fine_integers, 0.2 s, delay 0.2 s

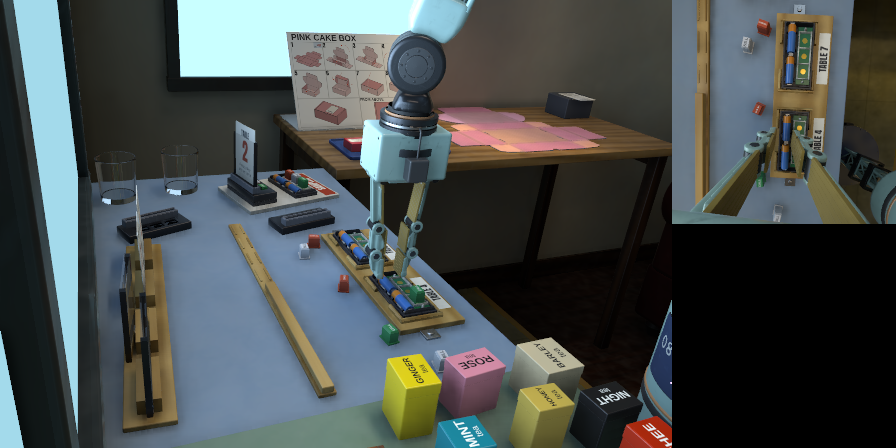R 605 -134 937, 1 -2 -100, -97 -24 0, 30. Base. Camera 771 754 1402, -7 -91 -41, -100 5 7
60540,-13372,93735,24648,-19312,305,3000,0,0,0

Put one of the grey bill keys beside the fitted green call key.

57072,-2226,93357,24160,-20094,30,3000,-5,-6,0
